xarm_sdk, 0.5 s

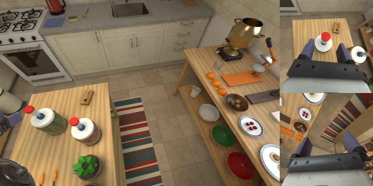R 598 -459 428, 4 4 -100, -100 0 -4, 94. L 96 592 316, 71 39 -58, 48 -88 0, 66. Base. Camera 220 38 776, 47 30 -83, 54 -84 0
right.set_servo_cartesian([597.7, -458.8, 428.0, -177.9, 2.2, -90.2])
right.set_gripper_position(850)
left.set_servo_cartesian([95.9, 592.0, 316.5, -179.7, -54.3, 28.3])
left.set_gripper_position(593)
base.move(0.0, 0.0, 0.0)

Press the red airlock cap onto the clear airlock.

right.set_servo_cartesian([598.1, -458.9, 428.3, -177.9, 2.2, -90.2])
left.set_servo_cartesian([58.0, 571.3, 323.5, -179.8, -54.4, 28.3])
base.move(0.0, -0.1, 0.0)
